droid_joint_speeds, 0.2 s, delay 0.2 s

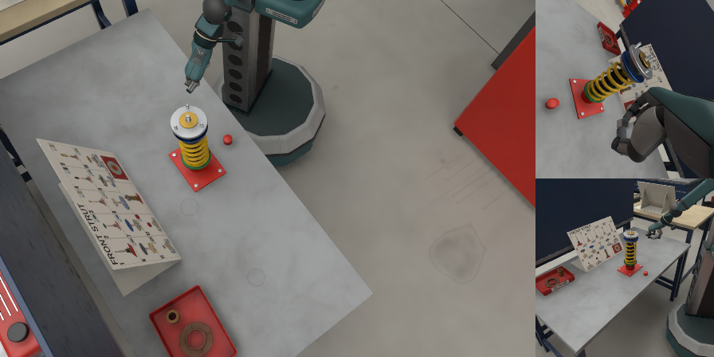R joints 104 12 125 4 -20, -59 -482 222, -21 -1 -98, 2 -100 0, 6, tips 18 31 106, 18 61 108, 6 45 64. Torso joints 576. Base. Camera 398 -1130 1372, -11 37 -92, 91 41 6

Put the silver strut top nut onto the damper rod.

[-0.16, 0.14, -0.67, 0.54, -0.02, 1.00, 0.000, 0.000, 0.000, 0.000, 0.000, 0.000, 0.000, 0.000, 0.000, 0.000, 0.000, 0.000, 0.00]
